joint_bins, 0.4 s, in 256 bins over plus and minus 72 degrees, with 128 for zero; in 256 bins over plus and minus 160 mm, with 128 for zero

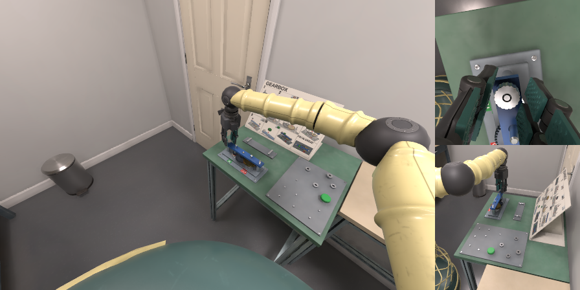R joints 97 -12 81 76 -81 -81 -152, 636 394 92, 0 1 -100, 85 -53 0, 33. Torso joints 655. Camera 115 52 641, 57 45 -69, 63 -78 0

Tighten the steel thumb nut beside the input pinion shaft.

127 128 129 128 127 127 108 75 130
